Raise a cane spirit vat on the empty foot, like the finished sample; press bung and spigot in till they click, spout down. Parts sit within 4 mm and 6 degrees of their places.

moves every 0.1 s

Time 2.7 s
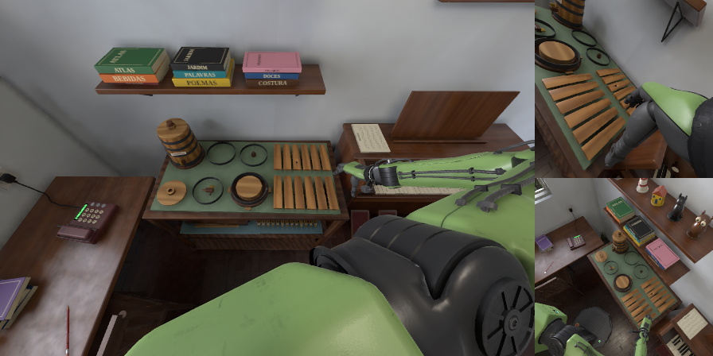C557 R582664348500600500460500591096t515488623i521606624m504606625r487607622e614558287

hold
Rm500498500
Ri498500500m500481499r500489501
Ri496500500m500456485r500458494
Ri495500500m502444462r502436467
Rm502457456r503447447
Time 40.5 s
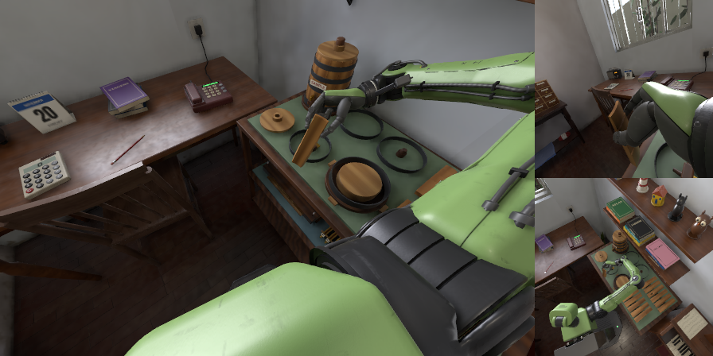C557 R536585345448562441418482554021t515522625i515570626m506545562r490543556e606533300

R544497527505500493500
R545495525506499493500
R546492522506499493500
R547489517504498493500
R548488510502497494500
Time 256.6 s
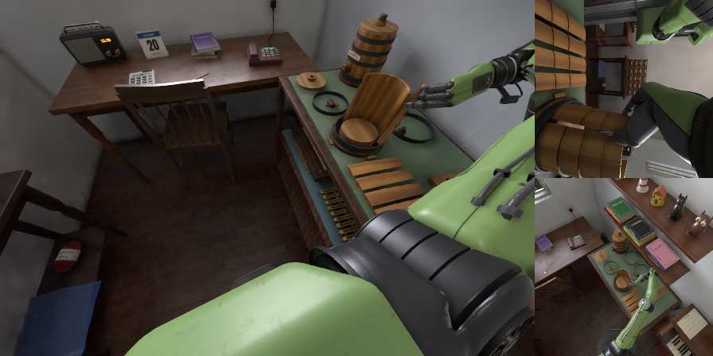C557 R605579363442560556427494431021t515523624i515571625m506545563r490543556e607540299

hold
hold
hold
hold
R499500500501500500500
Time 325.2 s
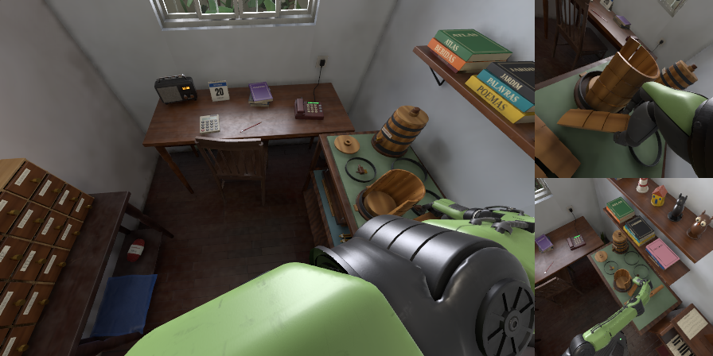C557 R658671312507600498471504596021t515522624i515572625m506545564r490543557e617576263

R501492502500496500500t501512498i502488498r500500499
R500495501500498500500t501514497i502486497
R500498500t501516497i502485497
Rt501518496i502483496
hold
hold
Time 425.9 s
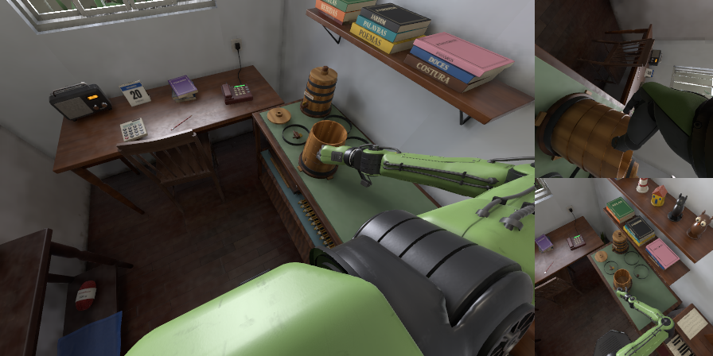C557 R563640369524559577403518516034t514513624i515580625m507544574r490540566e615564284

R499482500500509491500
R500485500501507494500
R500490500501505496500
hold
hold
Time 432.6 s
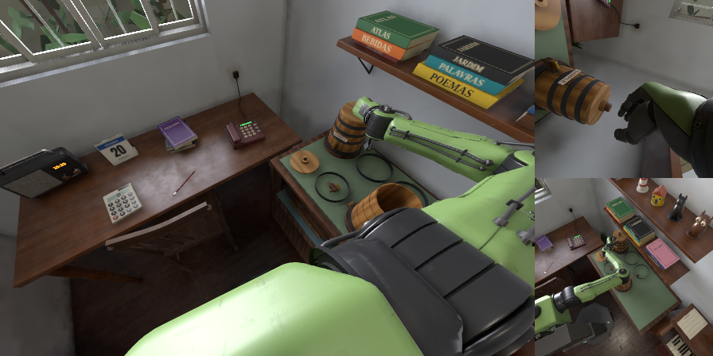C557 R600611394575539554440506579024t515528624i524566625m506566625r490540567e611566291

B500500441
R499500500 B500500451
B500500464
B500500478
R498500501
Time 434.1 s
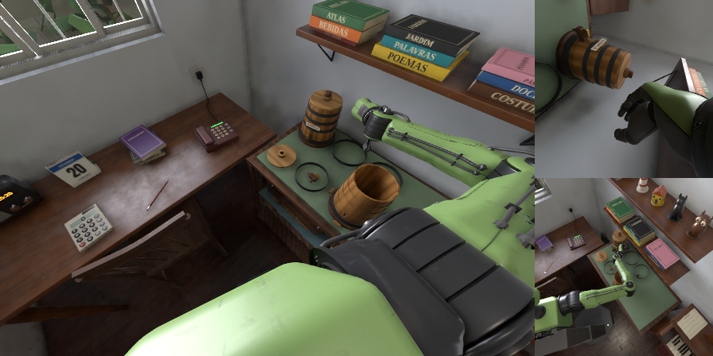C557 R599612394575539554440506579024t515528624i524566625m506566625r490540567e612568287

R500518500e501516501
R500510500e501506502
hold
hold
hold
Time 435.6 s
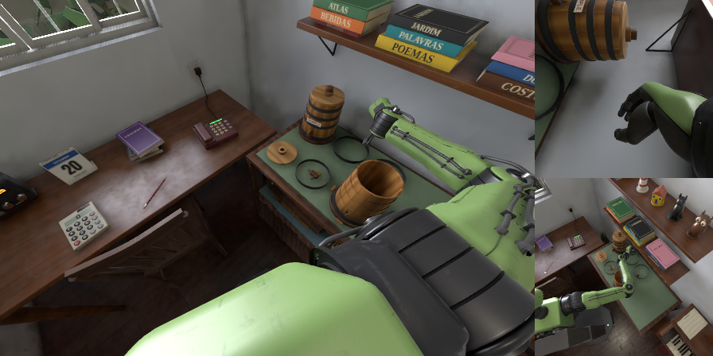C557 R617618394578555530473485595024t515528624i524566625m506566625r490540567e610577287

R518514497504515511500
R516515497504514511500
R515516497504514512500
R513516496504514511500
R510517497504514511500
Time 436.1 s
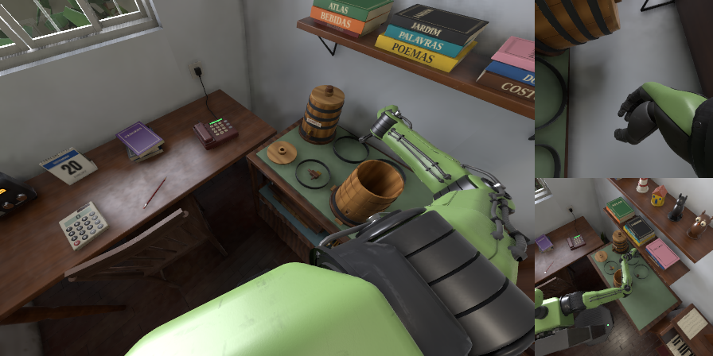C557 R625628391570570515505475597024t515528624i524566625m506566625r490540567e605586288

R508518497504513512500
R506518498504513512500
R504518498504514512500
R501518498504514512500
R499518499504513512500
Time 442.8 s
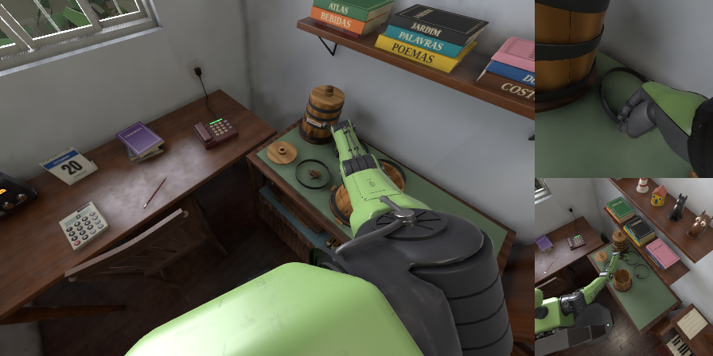C557 R589675395490599494587512549000t515540624i523552625m506552625r490541558e562600316

R500480500r500501498e500480500
R500475500e501480499
R500473500t506539476m498481488r500501499e502480498
R500474500e501480499
R500477500e500479499
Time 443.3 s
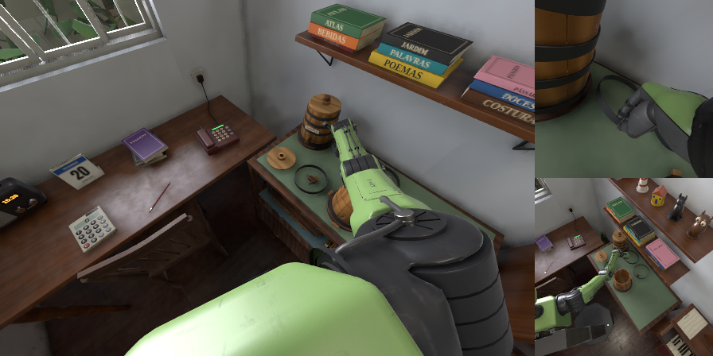C557 R589674395490599494587512548000t515541623i525552625m506553625r490542556e562600315

R500477499e500479499
R499476499e501480499
R499477499e500479499
R500477499t506537478i493478489m499479486r500501500e500479499
R500476500e501479499
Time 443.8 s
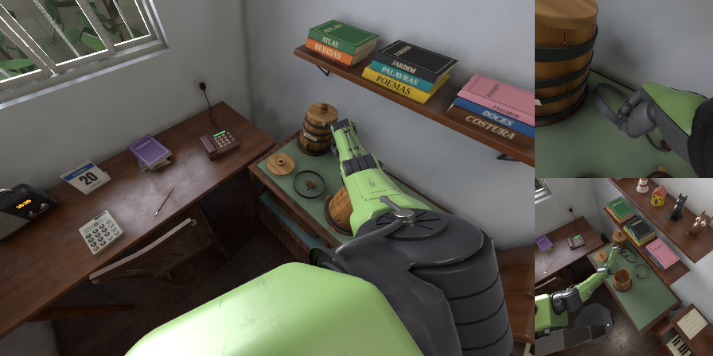C557 R588674395490599494587512548000t515543623i525553625m506554626r490543556e562600316

R501476500e501479499
R501477499e501480498
R500479499t506536479i493477488m498477485e501480499
R500484499501500500500e499481500
R500491499e500489500
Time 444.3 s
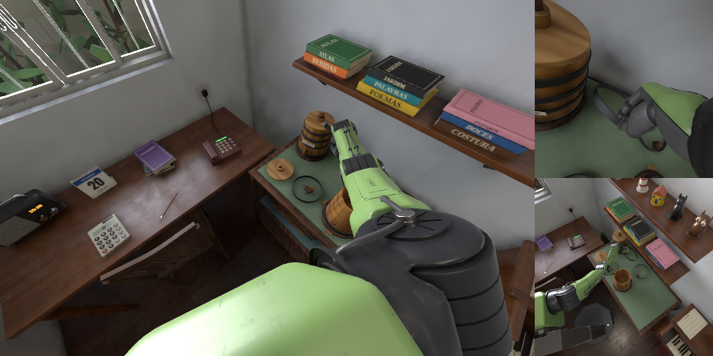C557 R589675396489599494587512548000t515542623i524553626m507554626r490543556e562600316

hold
hold
hold
hold
hold
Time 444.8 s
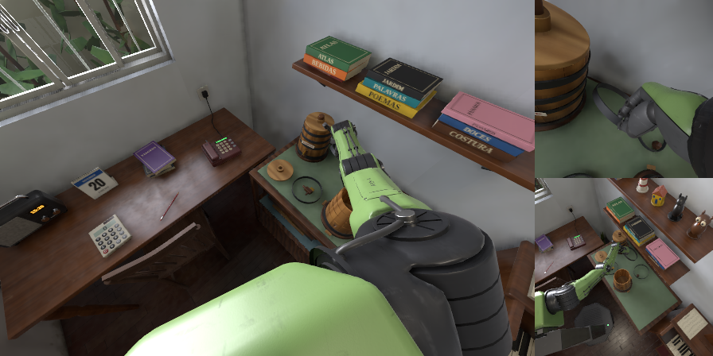C557 R589675395489599494587512548000t515542623i524553626m507554626r490543556e562600316

hold
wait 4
R500498499
hold
Rt507535479i493477487m497476483
hold
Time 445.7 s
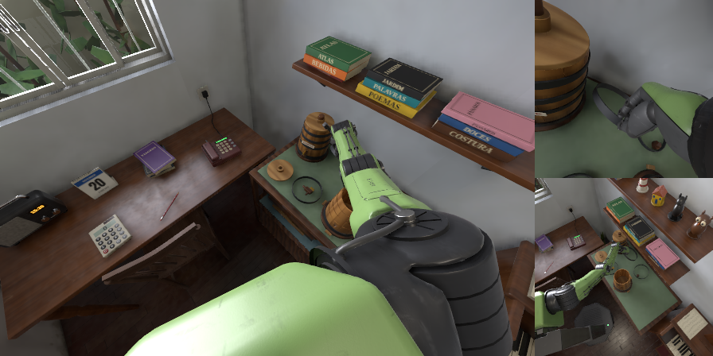C557 R589675395489599494587512548000t515542623i524553626m507554626r490543556e562600316

hold
R506503497500497498500
R513508493501494496500
R519512490502491493500
R523514488502488492500
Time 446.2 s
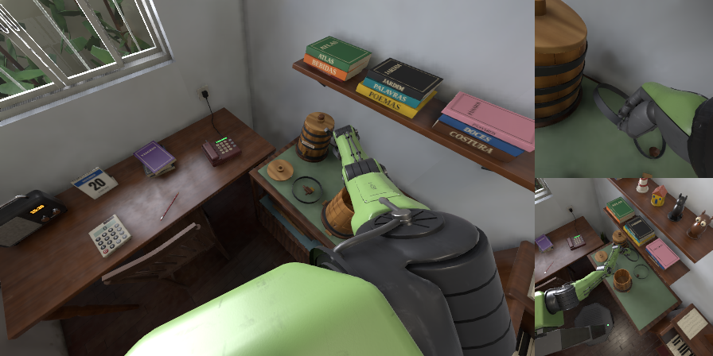C557 R594679393495600495583507556000t516542623i524553625m507554626r490543556e565603312

R525516487503486491500
R523515487504485491500
R519512489506485492500
R514509492507484493500
R508506495508484494500
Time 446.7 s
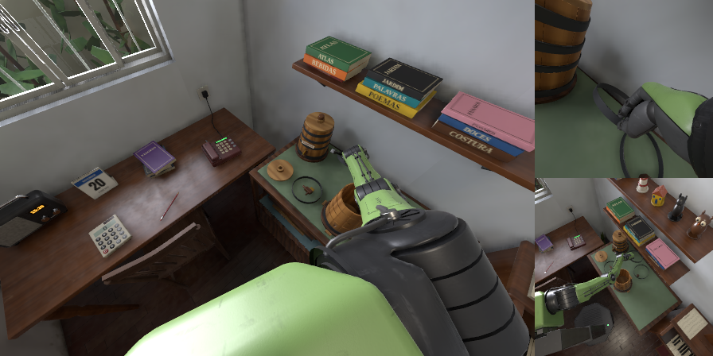C557 R605687387510599503563491577000t516542623i524553625m506554626r490543556e573609301

R503504496509484496500
R500500498510485497500
R499495500511485498500t506534480
R500489502512485499500
R502486502513486499500
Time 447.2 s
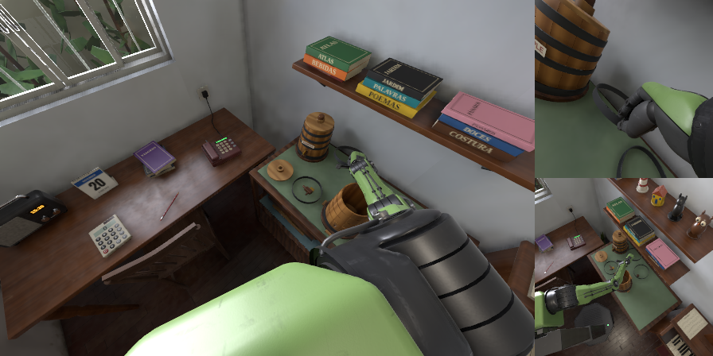C557 R606686388511596525538473589000t515542623i524553625m507554626r490543556e581612290

R506482501513486499500
R507479500512486499500
R509476498511485498500
R510475495511484498500
R510476492509484497500
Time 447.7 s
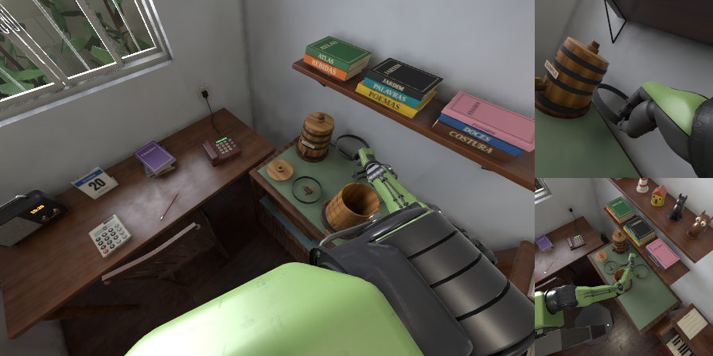C557 R609675387503588547511453588000t515542623i524553625m506553626r490543556e592607283

R510478489508484496500
R508479485507483497500m497475482
R506480482505483497500
R504482480504482496500
R502484477503482497500
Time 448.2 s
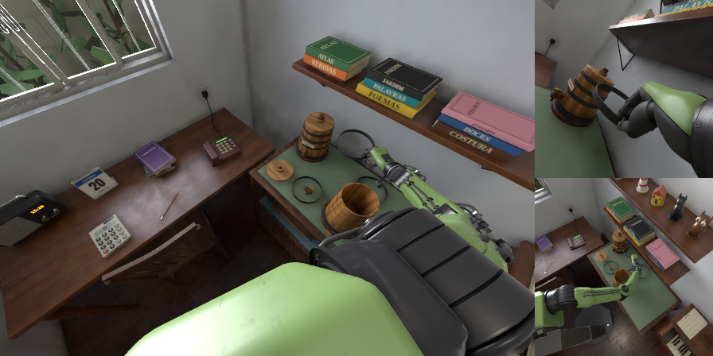C557 R613664379492583555479445581000t516542623i524553625m507553626r490543556e602598278

R501485475502482498500
R499486473501482498500
R498488470500482498500
R497489468499482498500
R497490466499482499500t507534481m497475481
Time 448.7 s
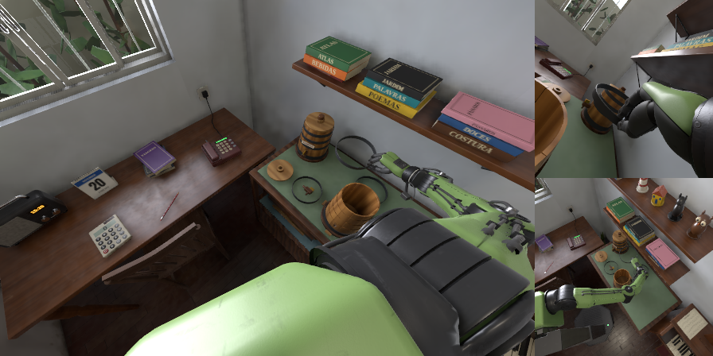C557 R612657364477584549450447568000t515542623i524553625m507553626r490543556e610588274

R497492463498481499500
R499495459496481499500
R500496456496482499500
R502498454496483499500
R503498453496484499500
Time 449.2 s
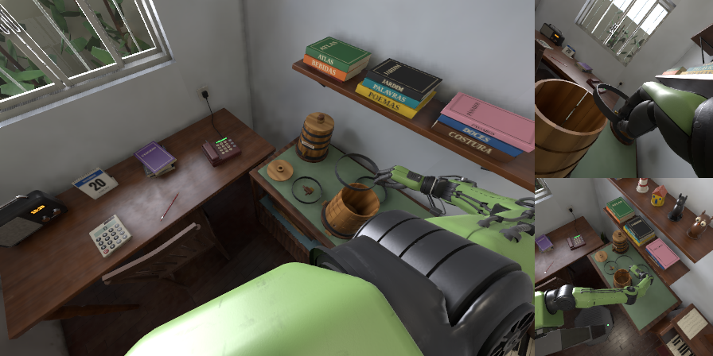C557 R611655341466588534428452551000t516542623i524553625m506553626r490543556e614579271

R503499458496486499500
R503498464497488499500
R503498472498491500500
R502498479498494501500
R501499487499496501500
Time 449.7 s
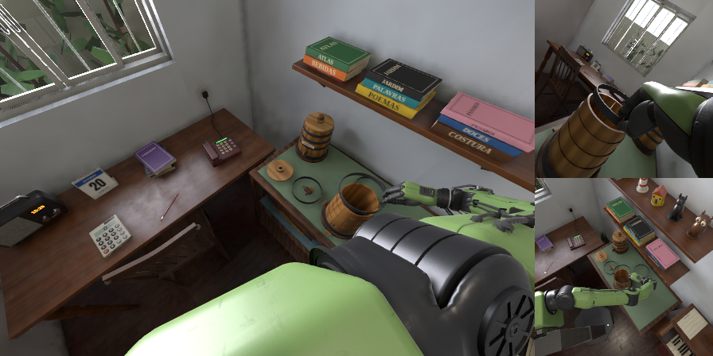C557 R613655322461590522419456538000t516542623i524553625m506553625r490543556e617575268

R500499493499497500500
R500499497
R500499499500499501500
hold
hold
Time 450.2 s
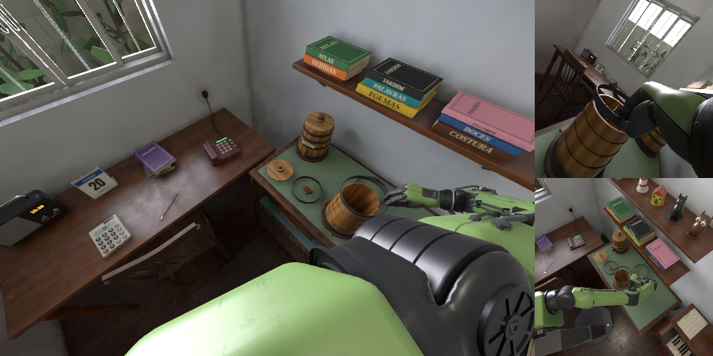C557 R613654320461590520418456536000t516542623i524553625m506553625r490543556e617574269

hold
R499499499500501501500
hold
hold
hold
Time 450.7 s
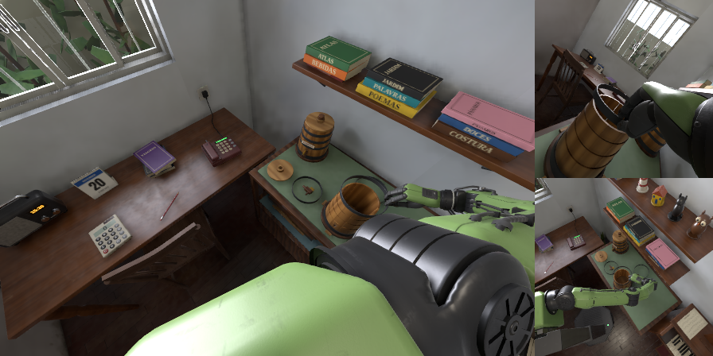C557 R613654320460590520418456536000t516542623i524553625m506553625r490543556e617574268

hold
Rt507533481m497474480
hold
R498499500
hold
hold
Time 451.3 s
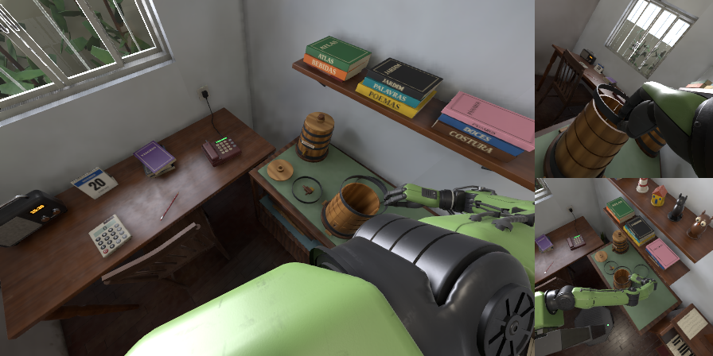C557 R613654321460590520418456536000t516542623i524553625m506553625r490543556e617574268

hold
R499499500500499499500
R498500501499498498500
R498503501499499497500
R498504500499500497500
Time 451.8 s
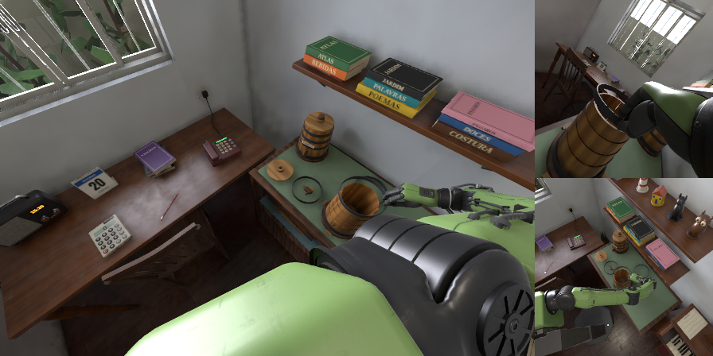C557 R613656321464591518416459536000t516542623i524553625m506553625r490543556e617572269

R498504499499500498500
R498503499500501499500
R499504499
R499504498500502500500
R499503498
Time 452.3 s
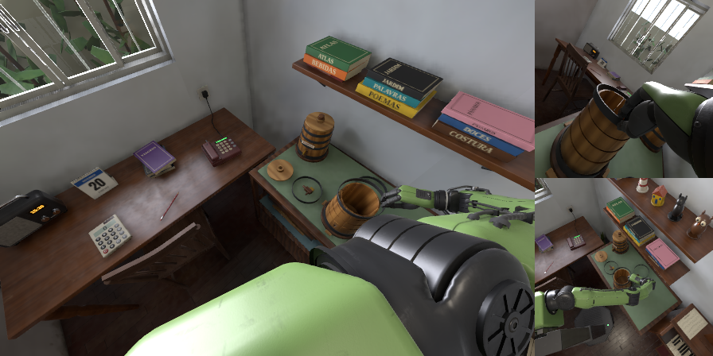C557 R612658320466592518416462538000t516542623i524553625m506553625r490543556e617572269

R499502499501501500500
R499503498501502501500t506533482
R499504498501503502500
R499504498501503501500
R499503498501502501500
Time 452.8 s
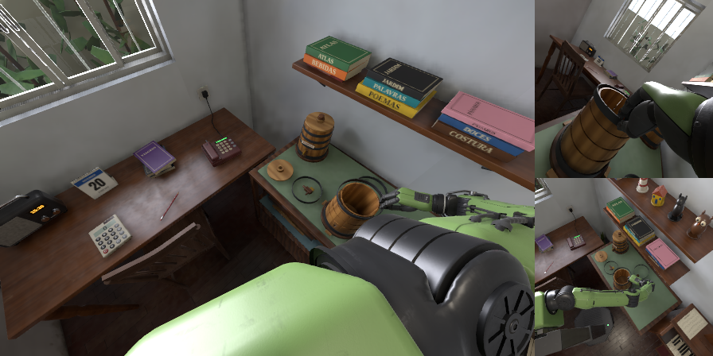C557 R612660320466592521418460541000t516542623i524553625m506553625r490543556e617575267

hold
R500500499
hold
hold
hold
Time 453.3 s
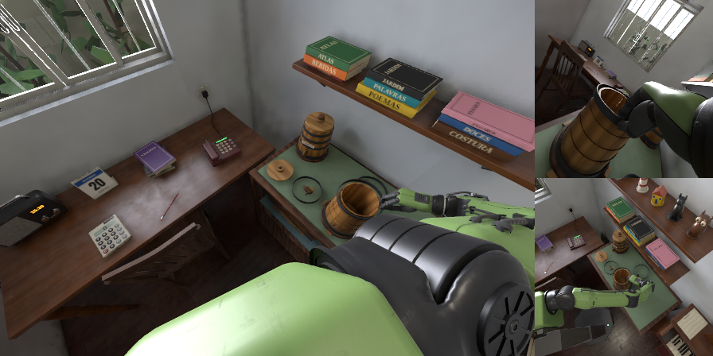C557 R612660320466591521418460541000t516542623i524553625m506553625r490543556e617575266

hold
hold
R499501499500500500500t503518493i496488495m498485491
Rt501500500i500499500m500499500
R500501500t500499500i500501500m500501500
Rt500498500i501502500m499503500
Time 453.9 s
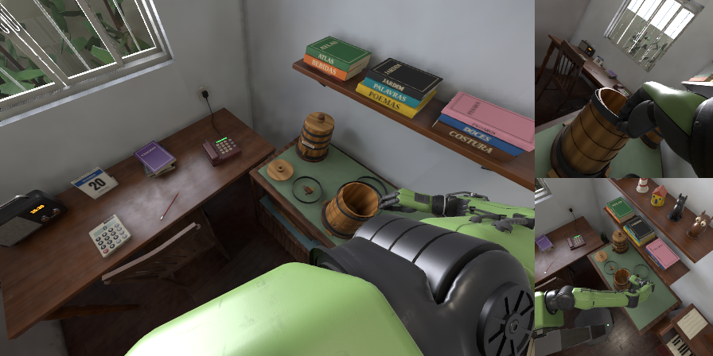C557 R612661320466592521418460541001t517539624i524556627m507555627r490543556e617575266

Rt499497500i500502499m499503499
Rt499493499i500507499m500507498r500499502
Rt499493500i500507499m499506499r500498506
Rr500497507
Ri499501500r500498506
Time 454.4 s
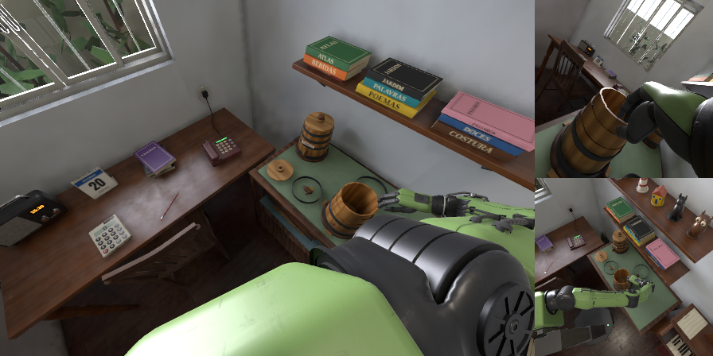C557 R612661319466592521418460541016t515532624i524563625m506562625r490541561e617575266

Rr500499504
Rr500500503
hold
hold
R502491500499498502500t500496500i500504500m500504500
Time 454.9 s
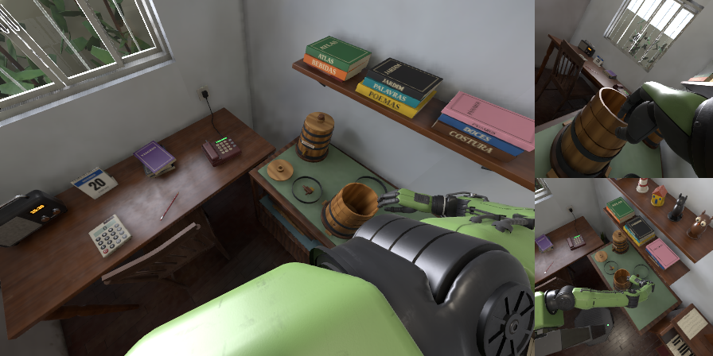C557 R612660319465591521418459541017t515531624i523563625m506563625r490540566e617575266

R504483498498496504500
R507485491495498505500
R510490484491501505500m500501500
R510492478487503505500
R510492477485504505500
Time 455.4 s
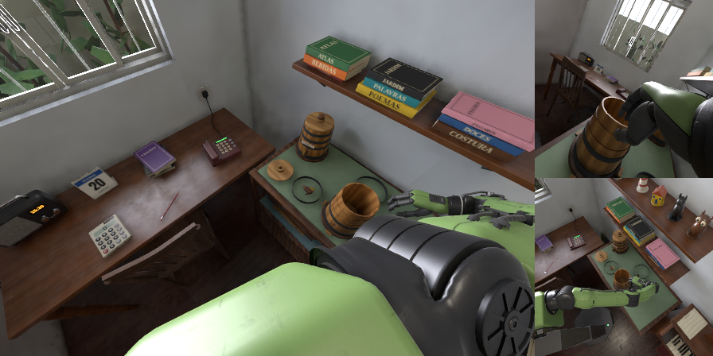C557 R616654311457590506422459548024t515527624i523566625m506567625r490540566e618573267

R509493483487505504500t500500501
R507493491489504502500
R505495498493503500500
R504497503496502499500
hold
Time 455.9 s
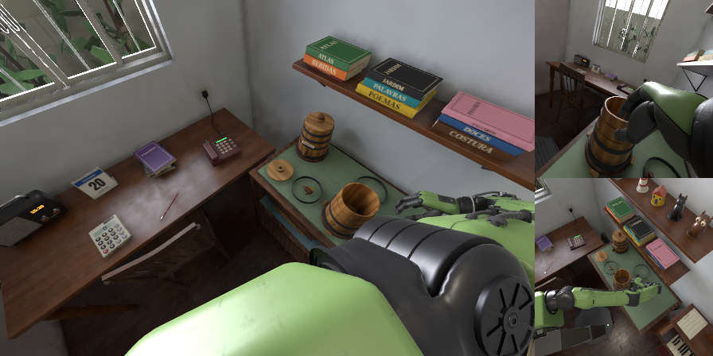C557 R620651308455589496427465558025t515527625i523566625m506567625r490540566e618571267

hold
R500500500
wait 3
R500501500
R500505500
R500510500e500510500
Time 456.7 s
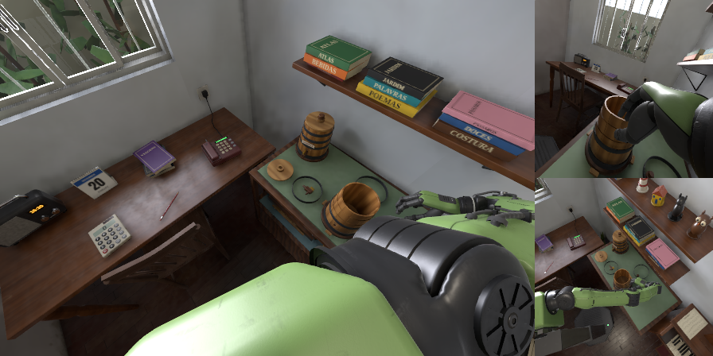C557 R620651308455589496426465558024t515527625i523566625m506567625r490540566e618571267

R500515500e500515500
R500520500e500519500
R500525500e500522499
R500529500e500523498
R500527500e500523498
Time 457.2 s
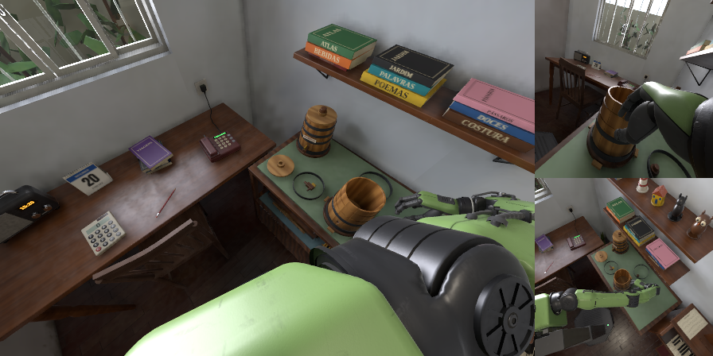C557 R620652308456589496427466559024t515527625i523566625m506567625r490540566e618572267

R501523500e500522500
R501523501e500521500
R501523501e500521500
R501523501e500522500
R501524500e500522500
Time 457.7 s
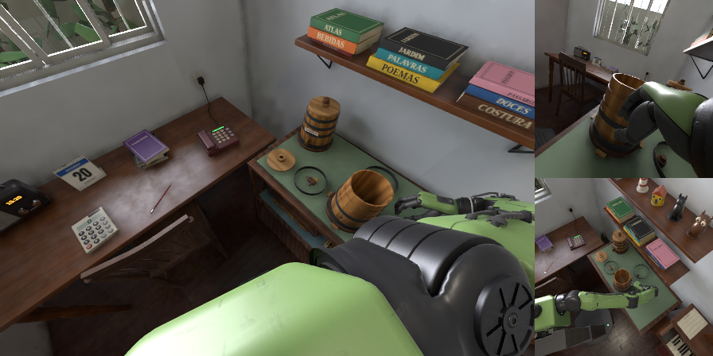C557 R620652308456590496427466559024t515527625i523566625m506567625r490540566e618572267

R501523500e500522500
R501523500e500522500
R501524501e500522500
R501523501e500522500
R501523501e500521500
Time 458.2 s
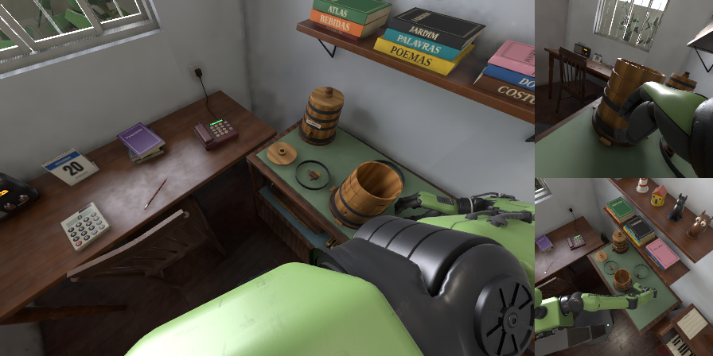C557 R620652308456590497427466559024t515527625i523566625m506567625r490540566e618572267

R501523501e500522500
R501522500e500521500
R501520500e500521501
R500515501e500518502
R500509501e500511501
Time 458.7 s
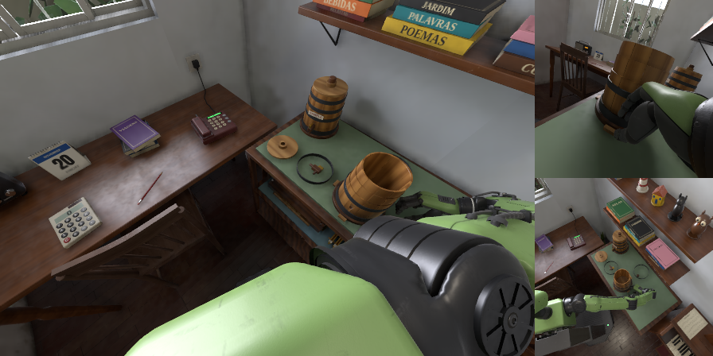C557 R620651308455589496427466558024t515527625i523566625m506567625r490540566e618571267

hold
hold
hold
hold
R500501501500500499500
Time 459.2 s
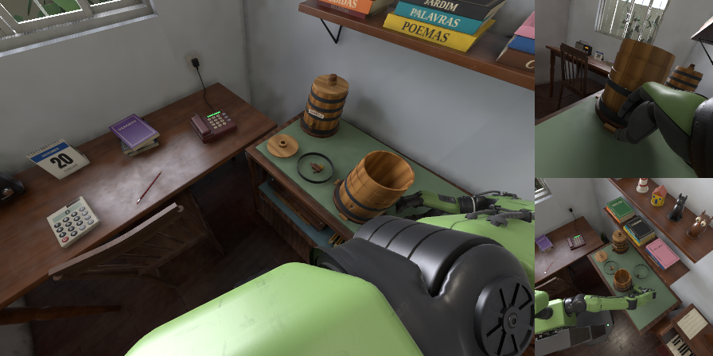C557 R620651308455589496426466558024t515527625i523566625m506567625r490540566e618571267

R504501506500501497500
R508501513500503494500
R512502523500505490500
R515502531501506487500
R518502538502508485500
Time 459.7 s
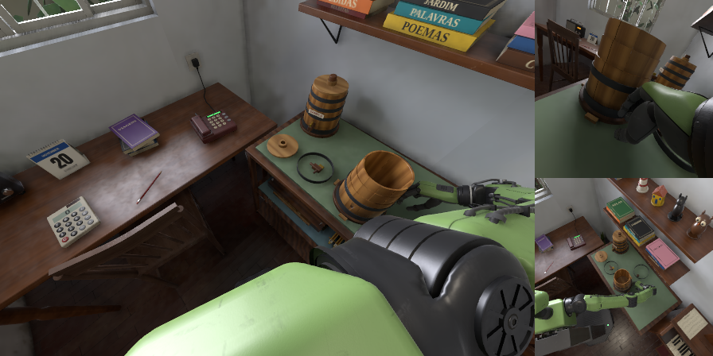C557 R627652320470595499427478564024t515527625i523566625m506567625r490540566e618569272

R520502540503509484500
R520502539503511485500
R520502537502513486500
R518501533502516489500
R516501528501517492500
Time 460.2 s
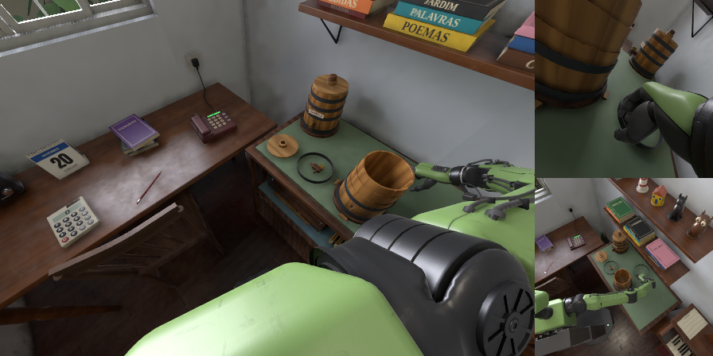C557 R638653340495600506441492580024t515527625i523566625m506567625r490540566e617565278

R514500522501518496500
R513499517501518499500
R512499512501516500500
R510499509501513501500
R507499505501509501500
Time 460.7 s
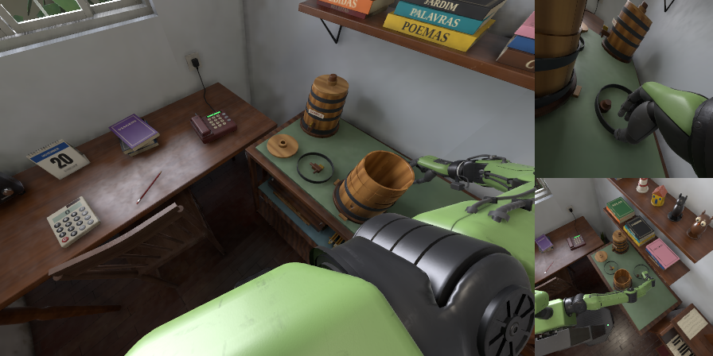C557 R645652348498600508466492594024t515527625i523566625m506567625r490540566e616566279

R505499502500506500500
R502500501
hold
hold
hold
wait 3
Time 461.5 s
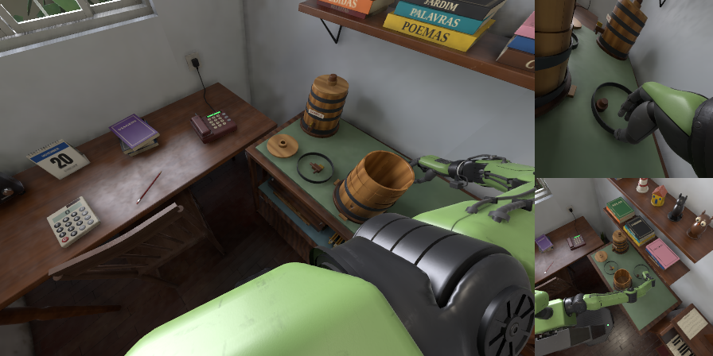C557 R645652348498600508469492595024t515527625i523566625m506567625r490540566e616566279

R498504500501502501500
R496510500501505501500
R495514499500507500500
R495515499500507500500
R495514498500507500500
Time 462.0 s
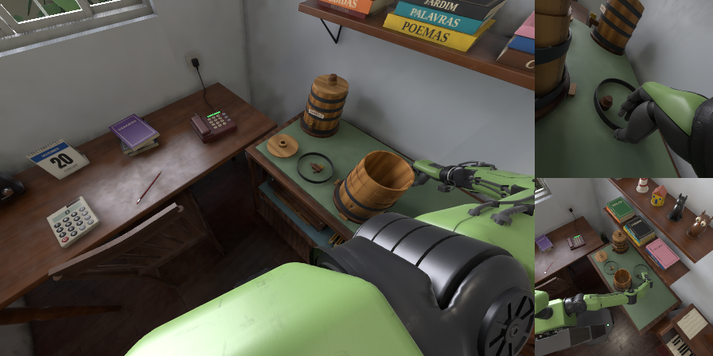C557 R643659348498600509479491597024t515527625i523566625m506567625r490540566e616568277

R496511499500506500500
R497508499500504500500
R498505500500503500500
hold
R499500500
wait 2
Rt500505500i500496500m500496500
